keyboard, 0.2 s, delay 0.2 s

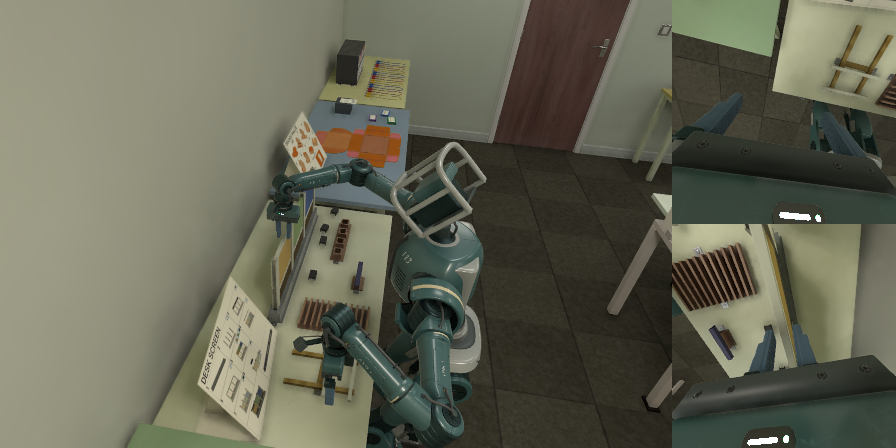R -137 1046 1378, 0 100 0, -99 0 16, 25. L 44 990 724, 0 100 0, 16 0 99, 110. Base. Camera 1342, 3 58 81, 100 -5 0

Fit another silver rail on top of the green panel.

R> d15 f1 s30 z7
